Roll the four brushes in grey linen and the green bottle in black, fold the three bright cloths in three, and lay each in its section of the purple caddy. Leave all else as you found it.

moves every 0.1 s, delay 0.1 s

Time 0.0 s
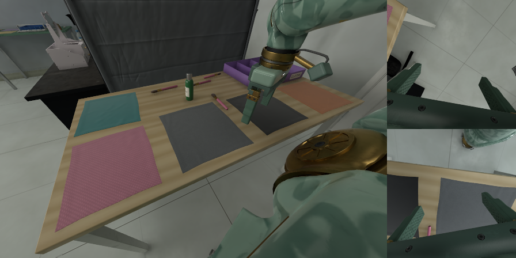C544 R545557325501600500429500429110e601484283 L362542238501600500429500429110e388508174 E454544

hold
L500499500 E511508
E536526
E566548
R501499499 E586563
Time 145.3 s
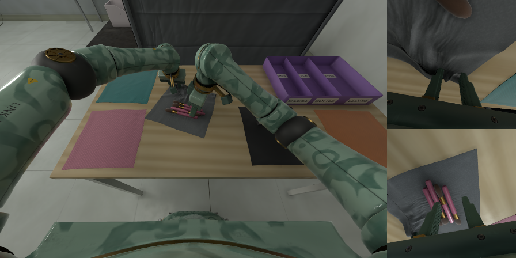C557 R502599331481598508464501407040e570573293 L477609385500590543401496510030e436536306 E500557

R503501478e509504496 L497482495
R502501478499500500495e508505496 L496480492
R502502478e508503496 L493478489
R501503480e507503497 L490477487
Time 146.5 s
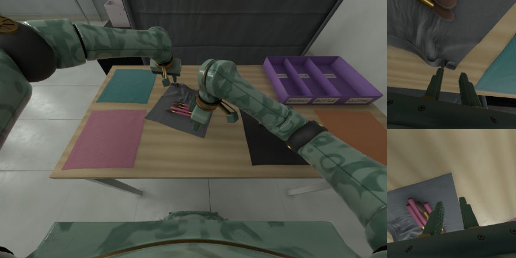C557 R503601317483598507463500407030e574575291 L473597379501591542401495514030e425526305 E500557

R502510499497500493497 L493500482497518504500
R502510499497500493500 L493500483497518504500e483496495
R502510499498500494500 L493500483496518504500
R501510499498500494500 L494501483496518504500
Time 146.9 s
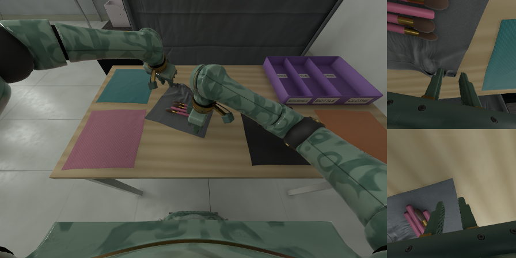C557 R504606317493600503463500407027e572573293 L470597372506592538409490541030e417525303 E500557

R501509499498500494500 L494501484496518504500
R501505499 L494501484497518504500
L494500484497518505497
L495500484496518505500
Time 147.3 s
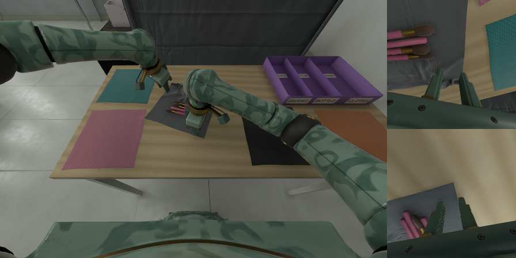C557 R505610317500600501463501407027e570572294 L467597364510595530427487568030e409525300 E500557

R500500499 L494501485496518504500
L494501486497518504500
L494500486497518504500
L495500486496518504500
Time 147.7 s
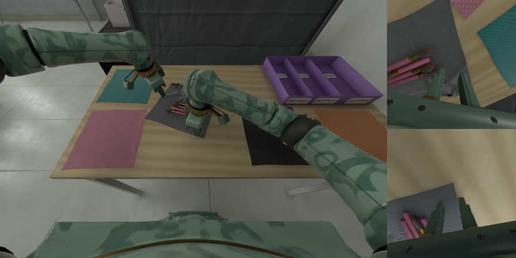C557 R504610317500600501463501407027e570573294 L464597357511597522450486585027e405526298 E500557

L494501486496518505500
L495501486497518505500
L495501487497518504500e498498499
L494501488497518504500
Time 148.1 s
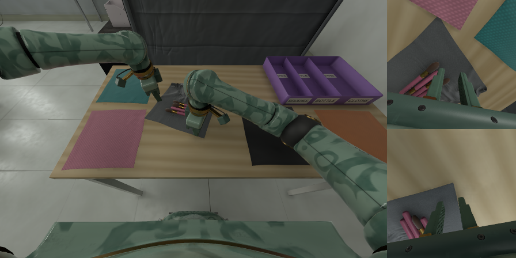C557 R504610317500600501463501407027e570573294 L462598352510598515472488595027e403527298 E500557

L495501488497518504500
L495501488496518504500
L495501488496518505500
L495502488497518505500
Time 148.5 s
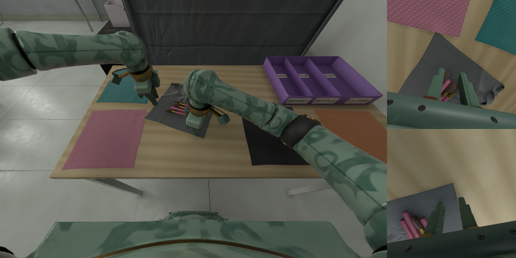C557 R504610317500600501463501407027e570573294 L460599347508599508500492600027e402527297 E500557

L496502489497518504500
L495501489497518504500
L495502490497516504500
L496504491498510503500
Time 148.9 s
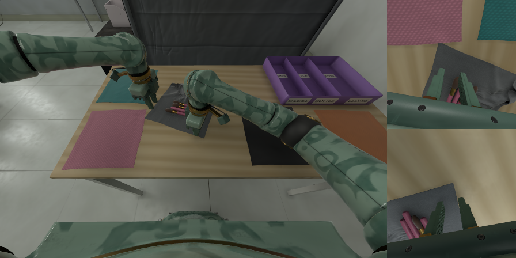C557 R504610317500600501463501407027e570573294 L457600342502600502531498595027e402528297 E500557

L497507491
L497512492
L497516492
L498518493
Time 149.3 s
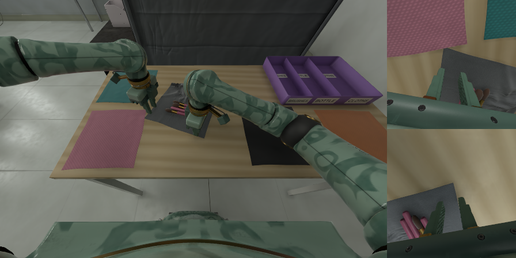C557 R504610317500600501463501407027e570573294 L456603339500600500537500593027e400529296 E500557

L498517494
L498510496
L499503498
hold
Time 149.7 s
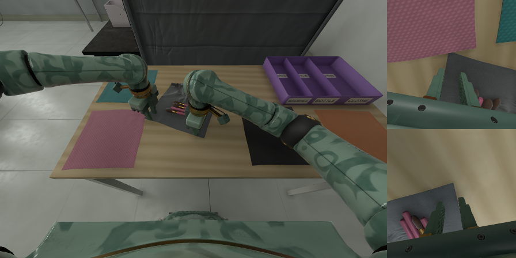C557 R504610317500600501463501407027e570573294 L455610337500600500537500593027e399533296 E500557

hold
R500503500 L500502500
R500506499 L500505500
R500507499499500500500 L500506499
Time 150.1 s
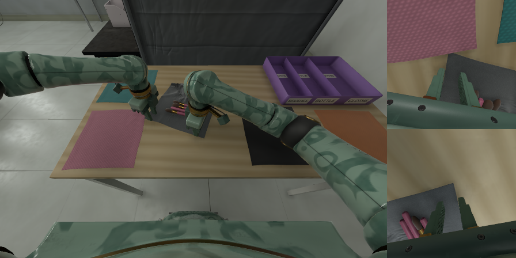C557 R504611317500600501463501407027e570574293 L455611337500600500536500593027e399534296 E500557

R500507499e497508496 L500505499
R500507499 L500505499
R500506499500500500496 L500505500500500500495
R500503501 L501503501
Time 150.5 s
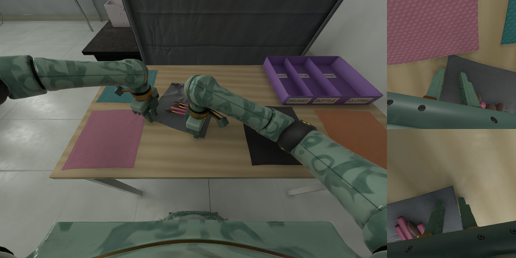C557 R504614317500600500464500407027e569576291 L455613336500600500536500593022e400535296 E500557

R501501501500500500492 L501501501500500500497
R501500501 L501501501
R501500502500500500489 L501501501500500500496
R501500502 L501501502
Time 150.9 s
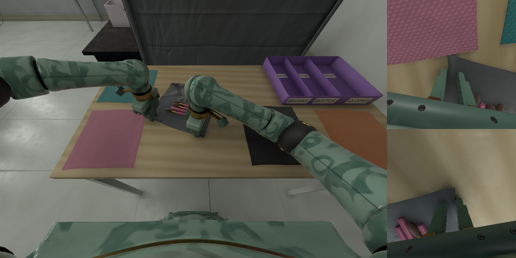C557 R505614318500600500464500407015e569576292 L455614337500600500536500593015e400535296 E500557

R501500502500500500496 L501501502500500500497
hold
R501500502500500500494 L501501501500500500494
R501500503500500500494 L501501503500500500494
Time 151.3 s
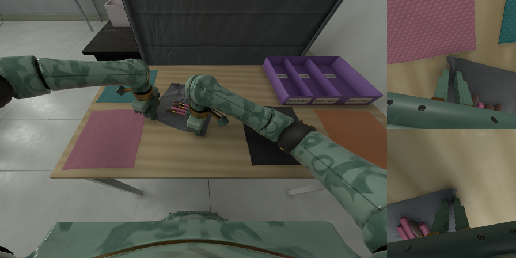C557 R505614318500600500464500407002e569576292 L456614338500600500536500593003e401536297 E500557

R502500503 L501501503
R501500502 L501501502
hold
hold
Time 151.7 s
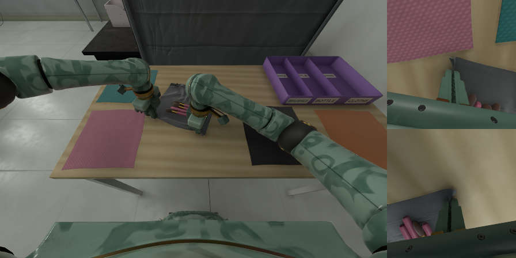C557 R505614319500600499464500407003e569576292 L456614339500600500536500593003e402536297 E500557

hold
R500496499 L500496499
R500492499 L500492498
R501492499 L500493498500500499495
R503496499501499500500 L501496497500499499500
R505499497501497501500 L503498493500497499500
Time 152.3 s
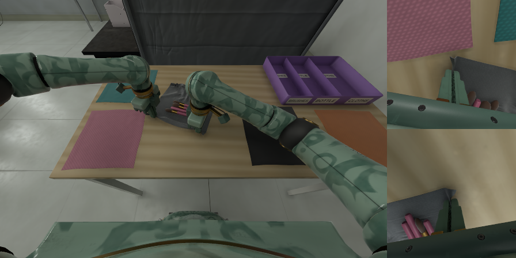C557 R506612319500600500464500407003e570574293 L456612339500600500537500593002e401535297 E500557

R507499496500496501500 L505498489500496499500e498494499
R510499494500495501500 L507499486499495499500
R511499493501494501500 L508499483499494499500
R513500493501493502500 L509499480499493498500
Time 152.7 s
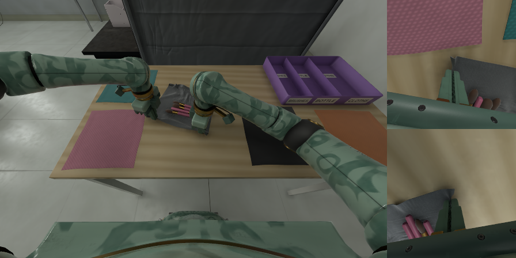C557 R509612318499600500469500405003e574575291 L458611334502600500531500595002e400533296 E500557

R514500493500492502500e514508490 L510499478499493498500
R514500492500492502500 L511500477499492498500
R514499492500492502500 L511500477500492497500
R514500492501492502500 L512500476500492497500
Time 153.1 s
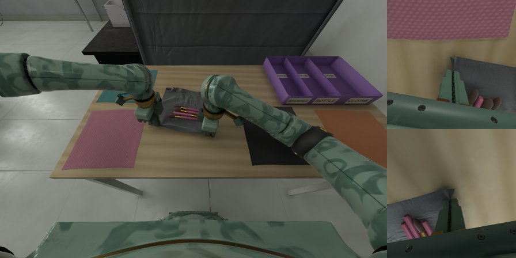C557 R514612314495600501480500402003e580578288 L462611325504600499520500598002e399532295 E500557

R514500492501492502500 L511500477499492498500
R513500493500493501500 L511500479499493498500
R511500493500494501500 L510499482499494498500
R508499494500495501500 L508499484500494498500
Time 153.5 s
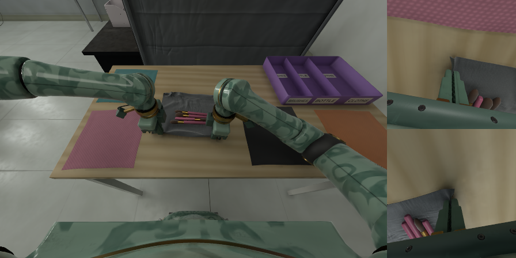C557 R520612311492600501492500400003e586580283 L467611316508600500509500600002e398532295 E500557

R507499495500496501500 L507499487500495499500
R505500497500497501500 L505500491500497499500
R503500498 L503500495
R501500499500499500500 L501500497
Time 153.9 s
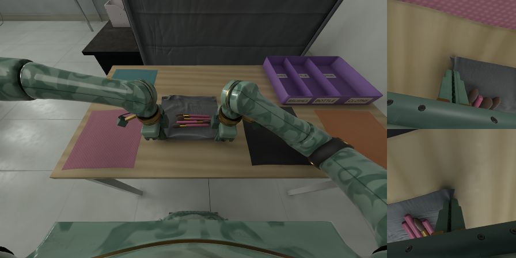C557 R523612309490600500498500400003e590581281 L470611310510600500502500600002e398531295 E500557

hold
hold
hold
R500494501499500500500 L500494502499499500500
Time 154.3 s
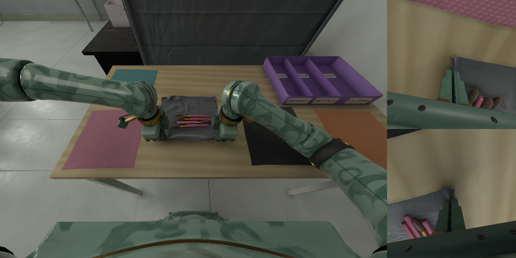C557 R523612309490600500499500400003e590581281 L470611310510599500502500600002e398531295 E500557

R500488504497500500500 L500488504497499500500
R500484508495500500500e497487513 L500484508495500500500
R500483512493499500500 L500483512493500500500
R500484517491499500500 L499485517491500500500
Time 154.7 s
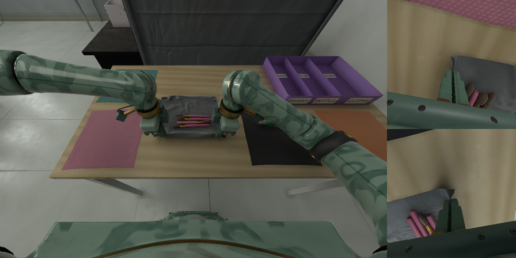C557 R523607312490599495499494400003e590577284 L470606312510599495501505600002e399529295 E500557

R499486521490500500500 L500486521490500500500
R499489524490500501500 L500490524489500500500
R500493525490500501500 L500493526490500500500
R500498526489500500500e483482515 L500498526490500500500
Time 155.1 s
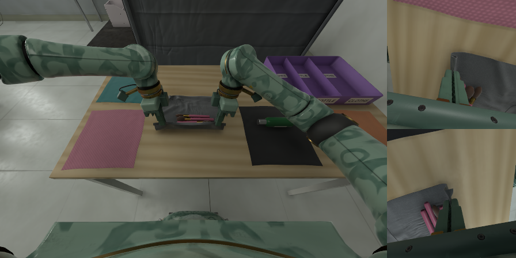C557 R523601321490597479499479402003e586568292 L470601322510597479501521598002e403527298 E500557

R499502526490500500500e479484514 L500502526490500500500
R499506524491500500500 L500507524491500500500
R499510520491500500500 L500510521491500501500
R499513517492500500500e476491508 L500512517492500501500
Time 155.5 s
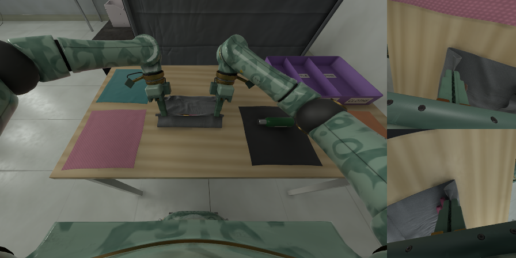C557 R524604334490592462499462408003e574561299 L470603334510592462501538593002e418533303 E500557

R499513514493500500500 L500512515493500500500e527522505
R500512511494500500500 L499511512494500500500e525524503
R500511508495499500500 L499510508494499501500e525521502
R500507504497499500500 L500507504
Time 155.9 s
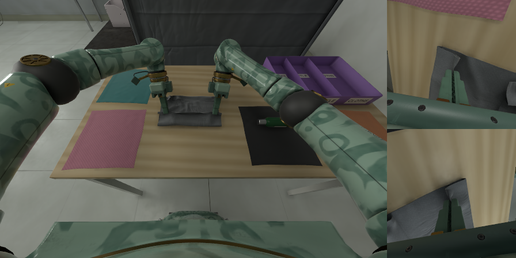C557 R524609339490587453499452412003e562558301 L470608340510588453501547588002e429542305 E500557

L500503501499500501500
hold
L500499499
hold
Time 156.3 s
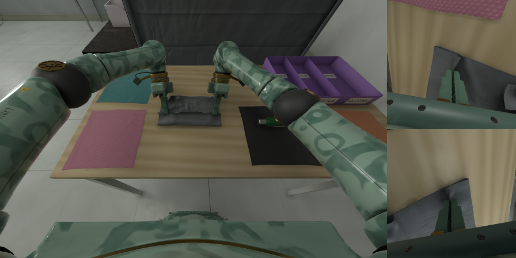C557 R524609340490587452500452412003e561558301 L470609340509587452501548588002e431543305 E500557

hold
R500500500501501500500 L500499500501500500500
R500502501505501500500 L500502501505500500500
R500504502509500500500 L500505502509500500500e481504497
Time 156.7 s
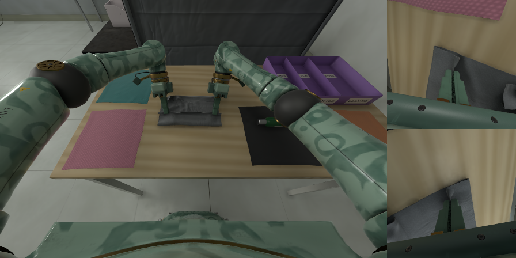C557 R524610340490589455499455411003e563559301 L470609341509589455501545589002e429543305 E500557

R500504502512500500500 L500504502512500500500
R501503502515500500509 L499503501515500500510
R502501500516500500500 L499501500516500499500
R502500499517501500511 L499500499517500499500
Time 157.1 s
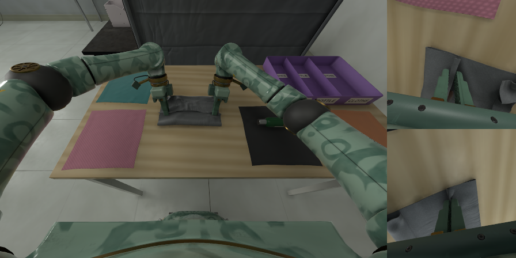C557 R524612341490596474499474403003e572565297 L470611341509596474501526597012e417543303 E500557

R503500498517501500500 L498500498517500500500
R504501497516500500500 L497501497516500500500
R503502497512500500500 L497502497512500499500
R502503500507500500500 L498503499508500499500
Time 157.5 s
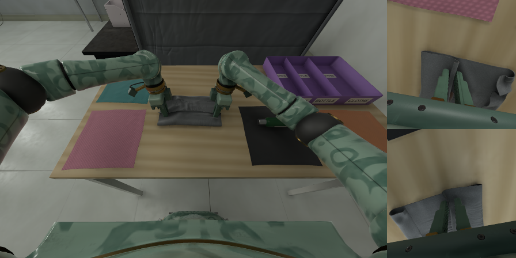C557 R525612340490599497499497400013e581571292 L469612340510599497501503600012e407542299 E500557

R502503506503500500500 L499502506
R501502512 L500501512
R500500515 L500500515
R499499517500500500494 L500500517500500500495
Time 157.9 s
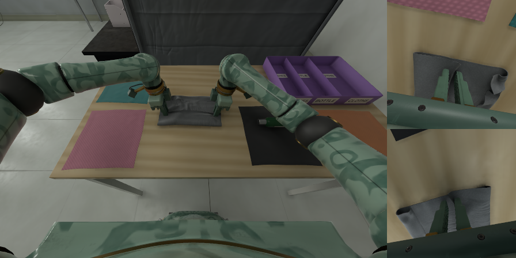C557 R525613343490600500499499400014e580571292 L469612344510599500501500600012e407543299 E500557

R500499518 L500499518500500500496
R500498519500500500490 L500498519500500501495
R500496518 L499496519
R499495515 L500494516
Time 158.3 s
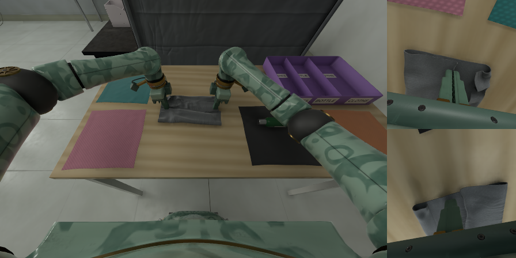C557 R525613352490600499499499400000e575569295 L469612352510600499501501600002e413544301 E500557

R500496509 L500495509
hold
R500499500
hold
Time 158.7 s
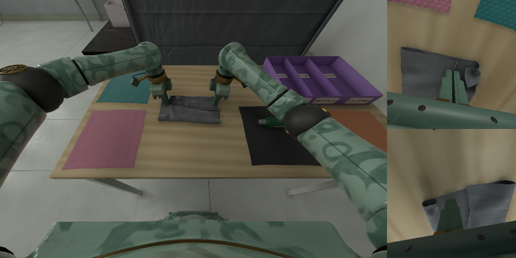C557 R525612355490600499499499400000e571566297 L469611356510600500501500600002e416544302 E500557

hold
R500499499500500500510 L500500499500500500510
R499498500 L500500498500500500514
R499497500
R499495500501500500512 L500499499500500500506
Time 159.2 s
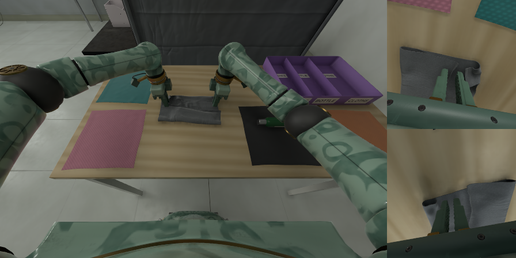C557 R525611355490600499499499400010e571566297 L469611355510600500501500600016e416544302 E500557

R498491502 L500491499
R498486504500500500517 L500482500501500500517
R497486506501500500500 L499480503502500499500
R495489507503500500516 L498483507502500500516
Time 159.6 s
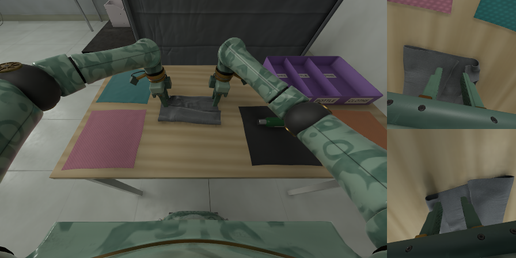C557 R524607357490600500499500400039e570563298 L469606356510600501501499600039e415541302 E500557

R495492509503500500500 L498487511503500500500
R497495510503500500512 L498491514503500500513
R498497511504500500500 L498495515503500500500
R499499512504500500513 L500498514504500500512
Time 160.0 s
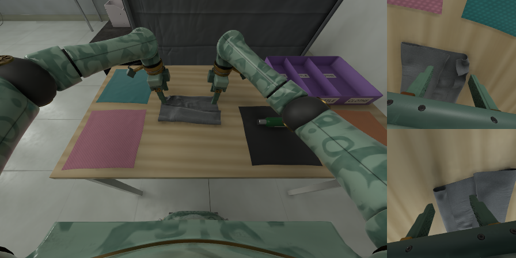C557 R523604360491599504499504400067e568562299 L468602360510599504501496600068e416539303 E500557

R500500512503500500500 L500501513504500500500
R500499511503500500500 L499502512503500500500
R500499506 L500501508502500500500
hold
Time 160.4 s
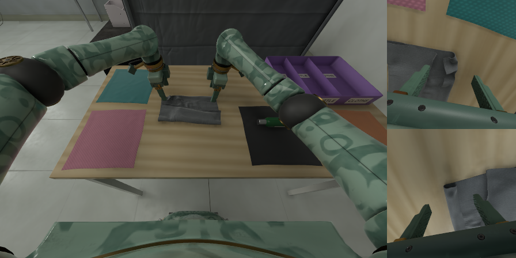C557 R523604366491599509499509400080e565560300 L468602367510599509501491600080e420540304 E500557

R501499500501500500500
hold
hold
R499499499e500504500 L500498499
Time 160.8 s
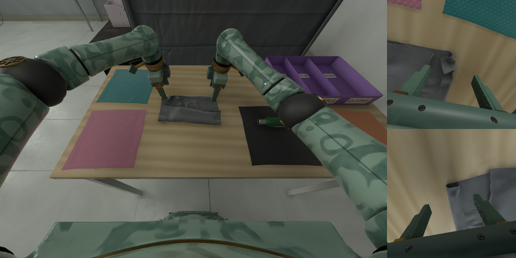C557 R523604367491599510499510400080e565560300 L468602367510599509501490600080e420540304 E500557

R499498499e502507502 Le496499502
R500498499e504510505 L500498500e494501504
Re506512507 Le493505505
R500498500e506513508 Le492508505
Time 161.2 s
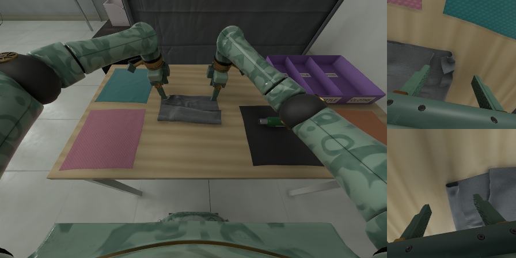C557 R523601365491599510499510400080e566560300 L468599366510599510501490600080e418538303 E500557

Re506513509 Le492508505
Re506512509 Le493508505
R500499500e506510508 L500499499e494508505
R500500500e505509507 L500500499e495507504
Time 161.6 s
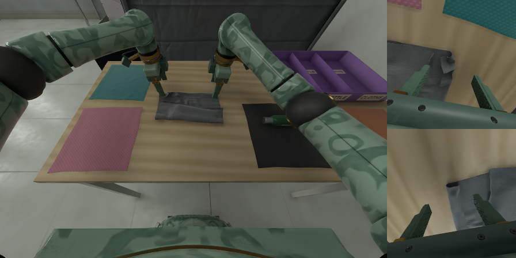C557 R523592360490599510499510400080e570558300 L468590361510599510501490600080e414533301 E500557

Re503507505 Le497505503
R500500499 L501500500
hold
R500500499
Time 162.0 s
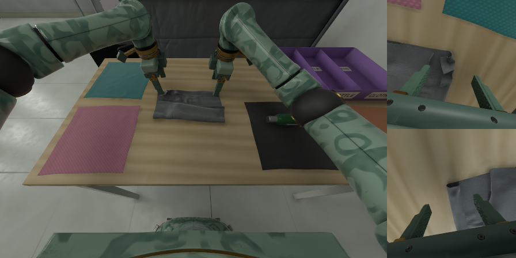C557 R523588358491599510499510400080e570556299 L468586359510599510501490600080e413531300 E500557

hold
hold
hold
R499511506496500499500 L499514505497500501500
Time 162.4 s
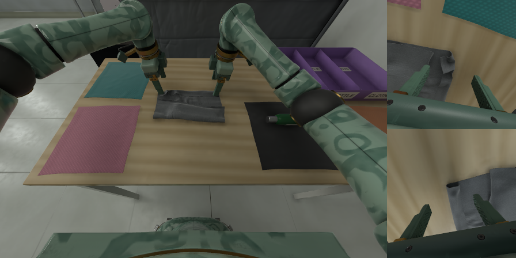C557 R523589358491599510499510400080e570556299 L468587359510599509501490600080e414531300 E500557

R498521511493500499500 L499527510493499502500
R499520509494500499500 L499524509494499502500
R500511503 L500512504497500501500
R500506500499500499500 L500506500
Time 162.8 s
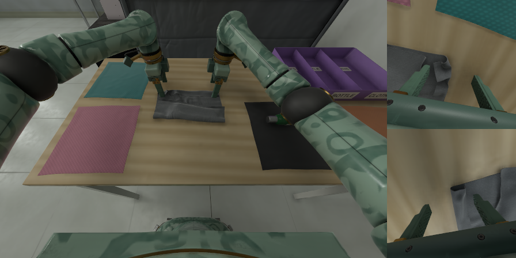C557 R522595361492600502499502400080e564555300 L468595362508600502500498600080e421535302 E500557

R500506500498500500490 L500506500499500500490
R500505503 L499505503
R500502505500500500480 L500501504499500500490
R500499505 L500499504
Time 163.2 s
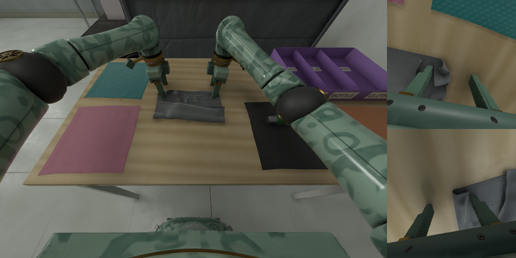C557 R523598363492600500499500400070e561555300 L468598363508600500501500600070e423537303 E500557

R499499505501500500490 L500499505500500500490
R500500505 L500500506
R500500504500500500490 L501499505501500500490
R500500505 L500499505
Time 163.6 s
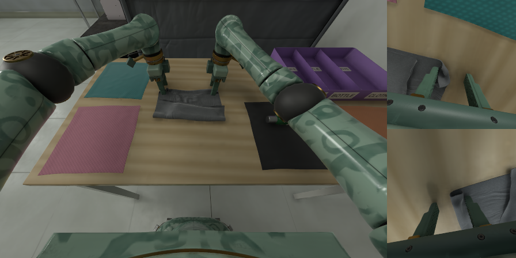C557 R523598365492600500499500400040e558552301 L468598366508600500501500600040e428538303 E500557

R499500505500500500492 L500499505500500500492
R500500505 L500500505
R500500504 L500500504
hold
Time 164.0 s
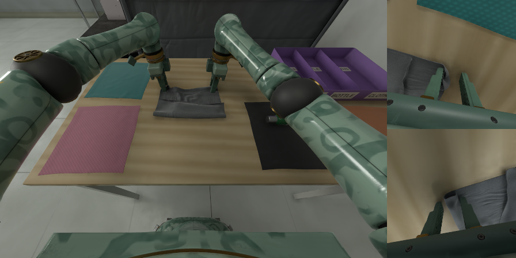C557 R522598368492600500499499400032e555550302 L468597368508600500501500600032e431538304 E500557

hold
R500500500 L500499500
hold
hold
R500493499502500498500 L500493499502500502500
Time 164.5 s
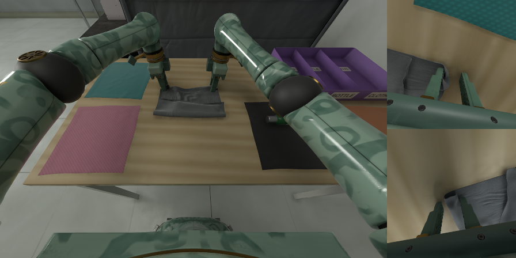C557 R523598368492600500499500400032e554549302 L468598369508600500501500600032e432538304 E500557

R500486498504501497494 L500486497504500504494
R501480496506501498500 L500480495506500503500
R501480493506500499489 L500480493506500501487
R501486491506500500500 L500487491505500499500
